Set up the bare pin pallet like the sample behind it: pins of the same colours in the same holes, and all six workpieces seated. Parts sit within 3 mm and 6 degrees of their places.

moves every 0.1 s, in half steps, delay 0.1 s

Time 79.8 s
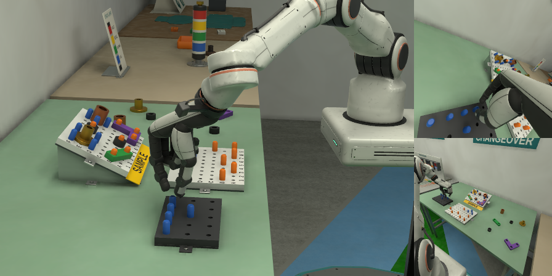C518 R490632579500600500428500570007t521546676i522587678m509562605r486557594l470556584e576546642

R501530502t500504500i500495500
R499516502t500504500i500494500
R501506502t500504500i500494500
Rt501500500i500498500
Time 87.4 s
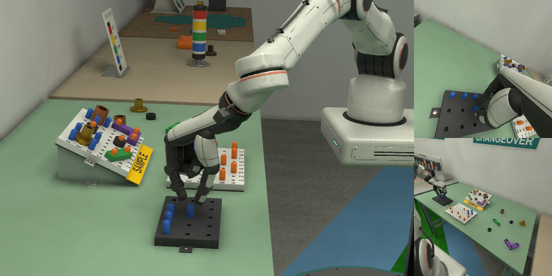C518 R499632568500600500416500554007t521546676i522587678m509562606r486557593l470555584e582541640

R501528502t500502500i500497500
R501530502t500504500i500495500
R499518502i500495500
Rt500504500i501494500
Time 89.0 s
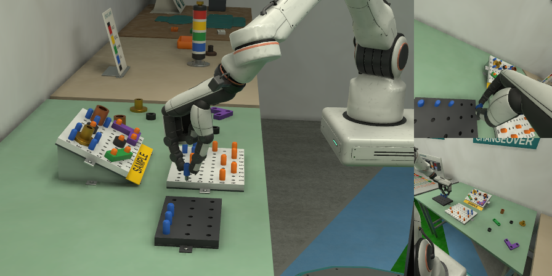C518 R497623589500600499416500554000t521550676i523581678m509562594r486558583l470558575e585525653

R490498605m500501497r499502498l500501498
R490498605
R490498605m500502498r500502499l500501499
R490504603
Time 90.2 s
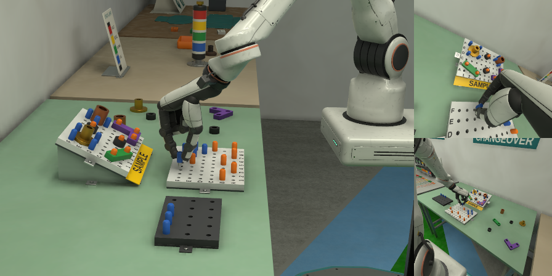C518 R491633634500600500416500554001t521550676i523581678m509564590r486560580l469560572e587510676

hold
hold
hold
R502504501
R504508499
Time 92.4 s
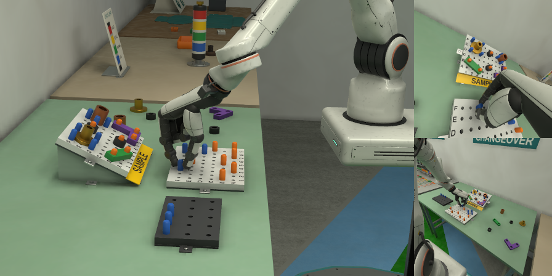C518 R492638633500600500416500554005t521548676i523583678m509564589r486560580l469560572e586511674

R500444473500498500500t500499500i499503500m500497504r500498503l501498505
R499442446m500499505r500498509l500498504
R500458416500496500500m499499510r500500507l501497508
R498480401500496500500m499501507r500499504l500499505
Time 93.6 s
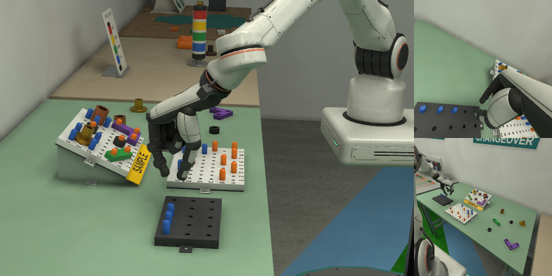C518 R490626581500600501412500548007t521546676i522586678m509562604r486557593l469556584e580532649

R498524451498496499500i499500500l501500501
R498528479498496501500
R499518496
R502504501
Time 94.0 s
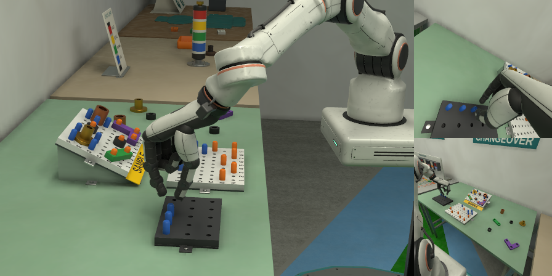C518 R489632569501600501411500546007t521546676i522586678m509562605r486557594l470556585e578544641

hold
hold
R501514502
R502528501t500502500i500497500
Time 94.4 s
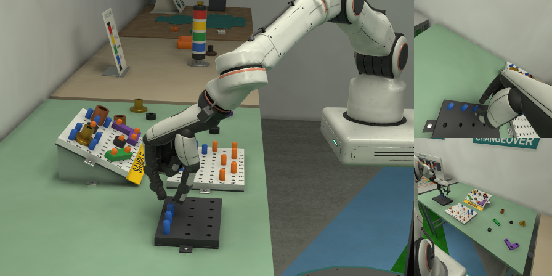C518 R489633569500600500411500545007t521546676i522586678m509562605r486557594l470556585e578544641

R502530501t501504500i501494500
R502516501i501494500
R501506502t500504500i501494500
Rt500501500i500497499
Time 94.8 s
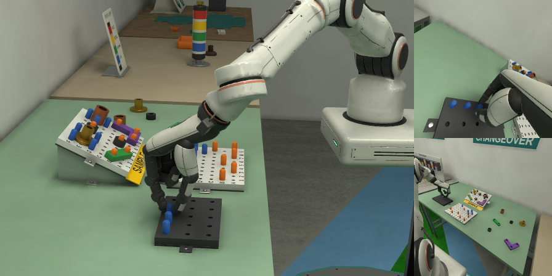C518 R489638568500600500411500545002t521549677i523582679m509562605r486557594l470556585e578546641

Rt501505498i501494497m500500498r500500497l500500498
R501496502t501509497i501491496m500499495r500500496l501500496
R501482502i501492497r500500496
R503460505m500500495r500500496l501501496
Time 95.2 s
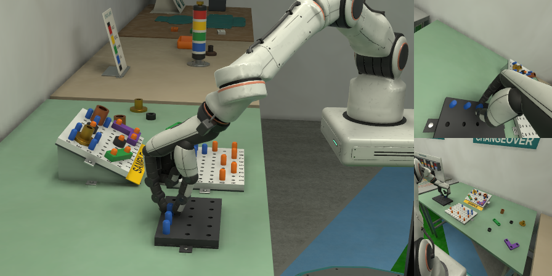C518 R489638569500600500411500545000t522550676i523580678m509562603r486557592l470556583e578546641

R502436513m500500495r500500496l501501496
R502426528r500500496
R503440561m500500496r500501496l500501497
R504468591m500500496r500501496l500501497
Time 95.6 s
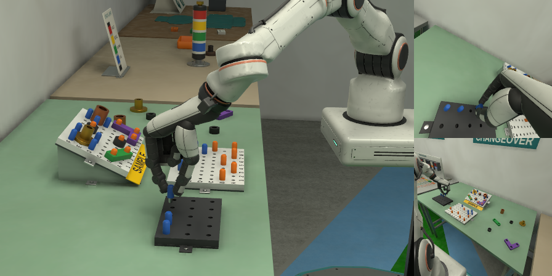C518 R489625573500600500411500545000t522550676i523580678m509562597r486557586l470557577e580535647

R504488606
R507494604m500500496r499501497l500501497
R506498606
R506498606m500501497r499502498l500501498
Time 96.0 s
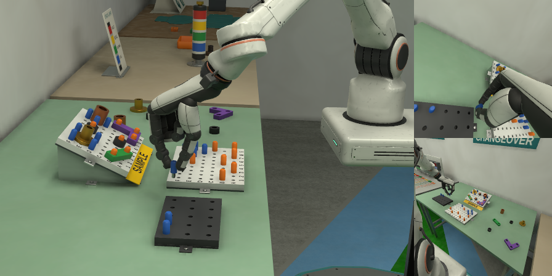C518 R490623592500600499411500545000t522550676i523580678m509562593r486558582l470558574e583522658

R506502608
R505508602
R504524578m500501499r500502498
R503538553
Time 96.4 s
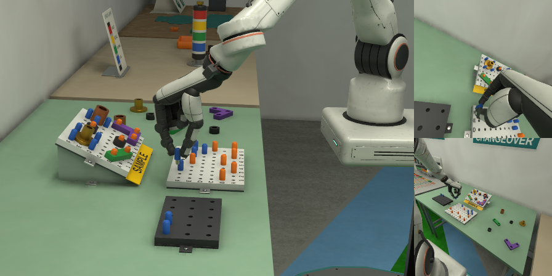C518 R491624614500600499411500545001t522550676i523580678m509563590r486560580l469559573e587512670

R502542528
R501534511
R501518502
R502504501
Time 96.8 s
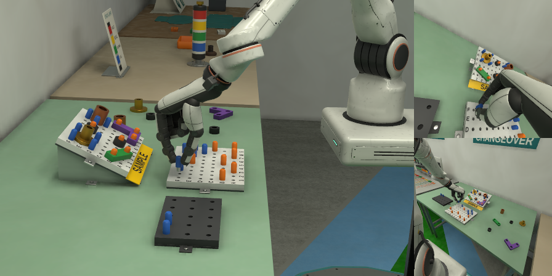C518 R491632621500600500411500545002t522550676i523580678m509564589r486561579l469559572e586512671

hold
hold
R502502501
R502506501
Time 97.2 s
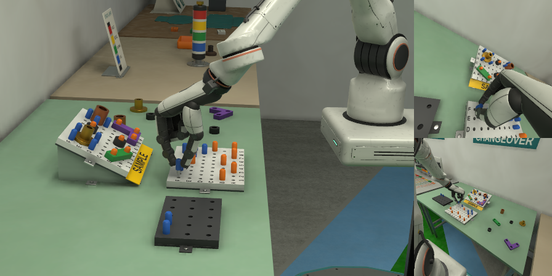C518 R491634621500600500411500545002t522550676i523580678m509564589r486561579l469559572e586513671

R502508501
R501506502
R501506502
R501506502
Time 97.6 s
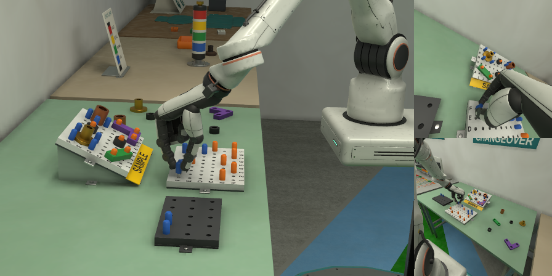C518 R491636621500600500411500545002t522550676i523580678m509564589r486561579l469559572e585513670

R501504502
hold
hold
hold
R502502501
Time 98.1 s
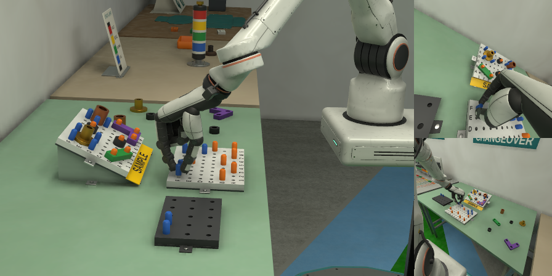C518 R491636621500600500411500545002t522550676i523580678m509564589r486561579l469559572e585514670

R502506501t501506498i501495498
R502506501t500502500i500498500
R501504502t500499500i500501500
R501502502t500498500i500501500
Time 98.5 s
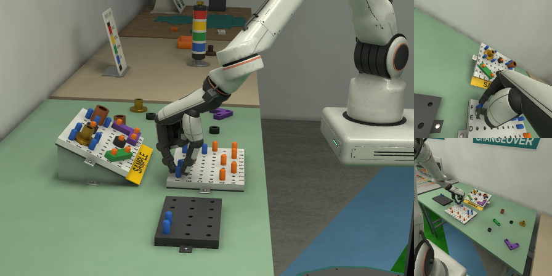C518 R491638621500600500411500545002t522550676i523581678m509564589r486561579l469559572e584514669

R501496502t500498500i500502500
R502480501t500498500
R501462496
R501446475500496500500t501500500i499503500m500501504r500499502l500499502
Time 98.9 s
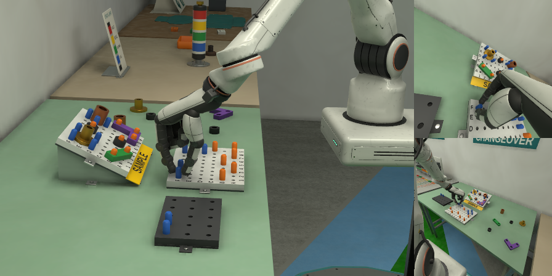C518 R491637621500600500411500545005t521547676i523583678m509564589r486561579l469559572e585514670

R500444450500492500500t500501500m500498509r500497509l501497508
R498458422500488500500t500500501m500495509r500498506l500498505
R497480405500488500500t500499500i500501500m499498508l501497505
R498494395500488500500m499502505r500497505l501498504
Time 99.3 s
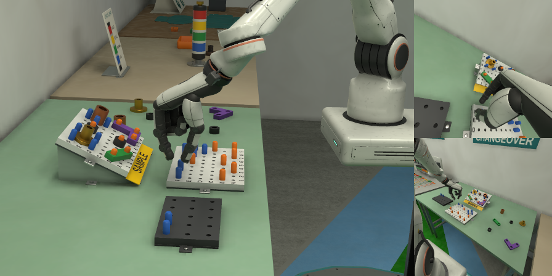C518 R491626610500600500409500541006t521547677i522586678m510561597r486558586l469557578e586514668

R498498395498486499500m499502505r500497505
R498498395498486499500r500498504
R497498397498488501500m500500502r500501502l501501502
R497500397498488501500m500500502r500501502
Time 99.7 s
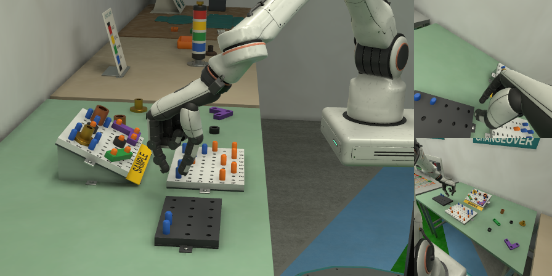C518 R490626587501600501405500532007t521546676i522587678m509562604r486556591l470554582e583523657

R497502399498486501500r500501502l500501502
R498510410498486501500
R499516425498488501500
R499524454496490501500
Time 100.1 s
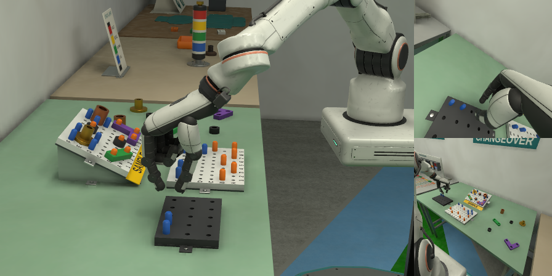C518 R489628564500600501402500522007t521546676i522587678m509562606r486557593l469556584e579540643

R500526477496492501500
R499516496
hold
hold
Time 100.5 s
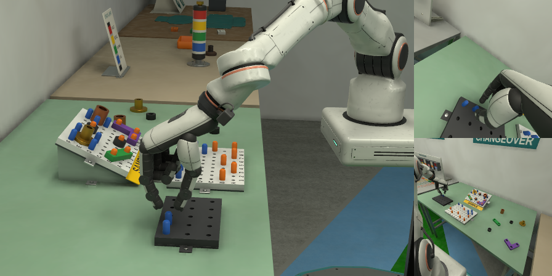C518 R489632558500600500401500517007t521546676i522587678m509562606r486557593l469556585e579543642

hold
R501516502
R501532502t500502500i500497500
R501532502t500504500i500495500
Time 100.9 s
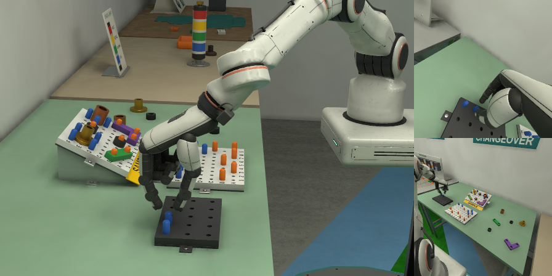C518 R488633558500600500401500517007t521546676i522587678m509562606r486557593l469556585e579543642

R502516501i501494500
Rt500504500i501494500
Rt500499500i500498500
R501498502t500503499i500496498m500500499r500500499l501500499
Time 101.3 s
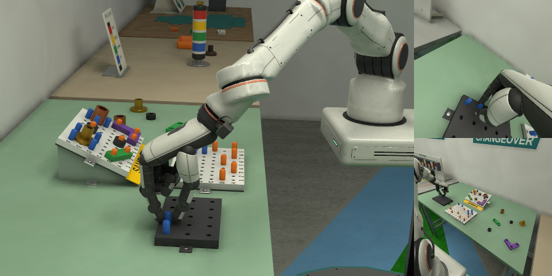C518 R488638558500600500401500517002t521549677i523581679m509562606r486557593l469556585e578545641

R501496502t501508498i501493497m500499495r500500496l501500496
R501482502t501509497i501492497
R503460505t501509498m500500495r500500496l501501496
R504436514m500500495r500500496l501501496
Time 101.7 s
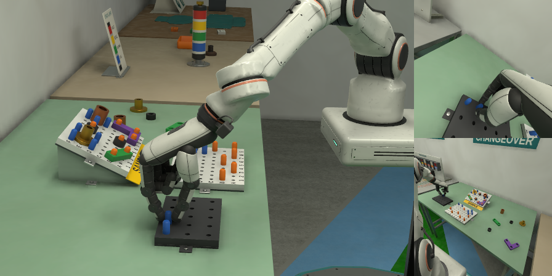C518 R488637558500600500401500517000t521550676i523580678m509562602r486557590l470556581e578545641

R507424527r500500496
R512440558m500500496r500501496l500501497
R519468585m500500496r500501496l500501497
R522488600500502500500
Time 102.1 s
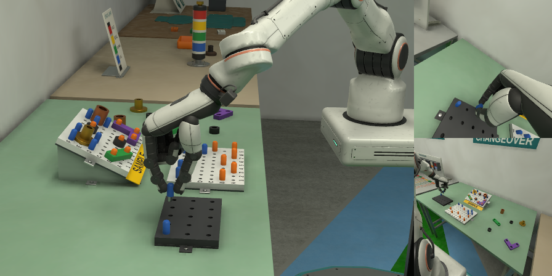C518 R490624567500600499401500517000t521550677i523580678m509562596r486557585l470557576e583529650

R523494605m500500496r499501497l500501497
R525496607502504499500
R523496607m500501496r499502498l500501498
R523498605
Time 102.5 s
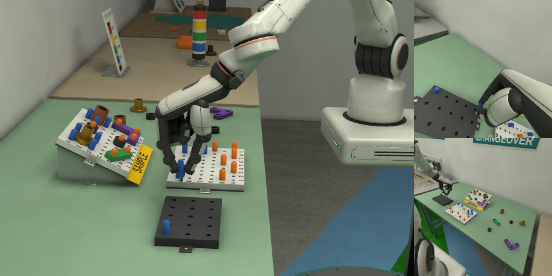C518 R495623589499600499402500519000t521550677i523580678m509563592r486558581l469559573e589515665

R523500607502502499500
R524498603m500501499r500502499
R521498604502504499500
R521502604
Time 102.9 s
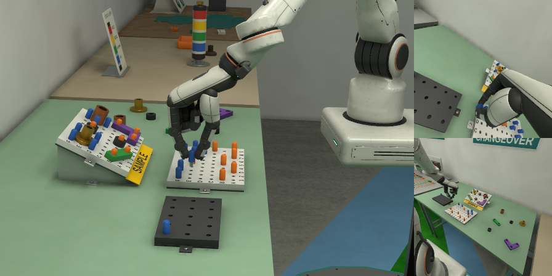C518 R499623609500600499402500519001t521550677i523580678m509564590r486560580l469559573e594508675

R522510600
R518524578500502500500
R513538556
R507542527
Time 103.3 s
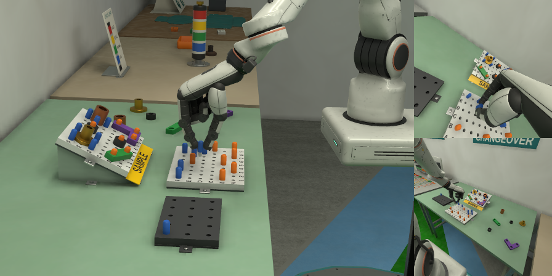C518 R504627630500600499402500521002t521550677i523580678m509564589r486561580l469559572e600502686

R503538511
R501522502
hold
hold
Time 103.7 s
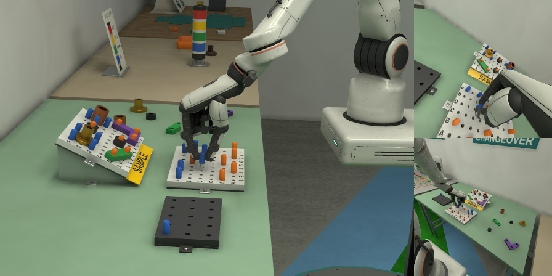C518 R504634632500600499402500521002t521550677i523580678m509564589r486561580l469559572e597503684

hold
R499502502
R499506502
R501508502
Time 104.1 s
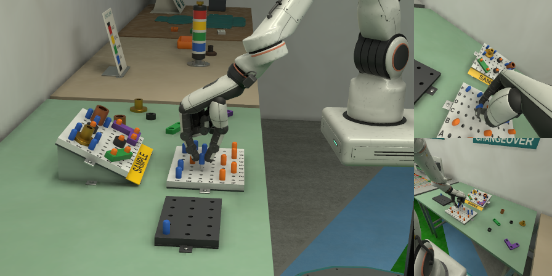C518 R504634632500600500402500521002t521550677i523580678m509564589r486561580l469559572e597503684

R501506502
R501508502
R501508502
hold
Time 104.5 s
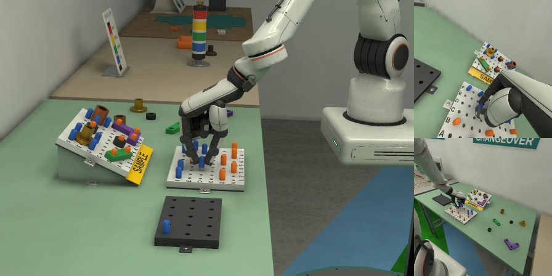C518 R504636633500600500402500521002t521550677i523580678m509564589r486561580l469559572e596504683

hold
hold
R499502502
R499506502t502507498i501495499
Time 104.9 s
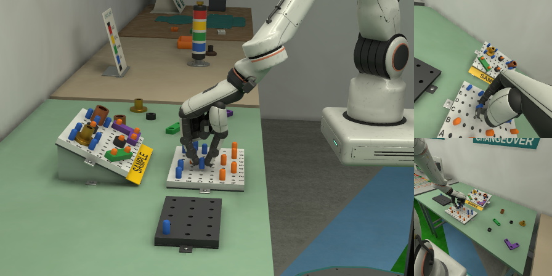C518 R504637633500600500402500521002t521550677i523580678m509564589r486561580l469559572e596504683

R501506502t500502499i500498499
R502504501t500499500i500501500
R502502501t500498500
R502498501t500498500i500502500
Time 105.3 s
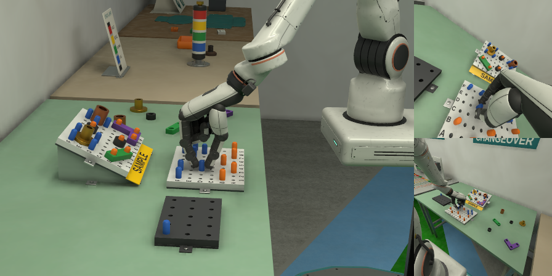C518 R504638633500600500402500521004t521548677i523582678m509564589r486561580l469559572e595504682

R501480502t500498500i499502500
R501462498t500498500i499503500
R496444478500498500500t500499500i499503500m500498504r500499502l500499502
R491442452502494501500m500499505r500495505l500499505
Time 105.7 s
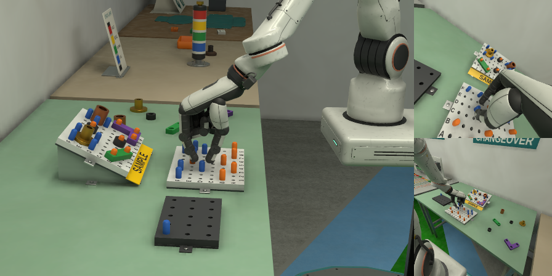C518 R504633632500600499402500521007t521546677i522584678m509564589r486561580l469559572e597504683

R485458423502492501500i500502500m500498510r500497508l501496506
R484480406501490498500m500500507r500499505l501498507
R481492396499490498500m500501506r500500503l500500504
R481496396498490499500m500500503r500500503l500501504
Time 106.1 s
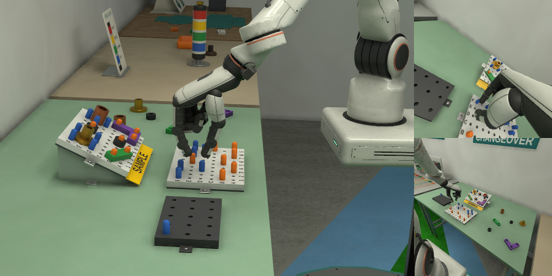C518 R500625611501600501401500514008t521546676i522586678m509563600r486557588l469556581e594507676

R483500397498490501500m499500503
R481498396498490501500m499500503r500500503l501499503
R481498394498490501500m500500503r500500503
R481498396498490501500r500500503
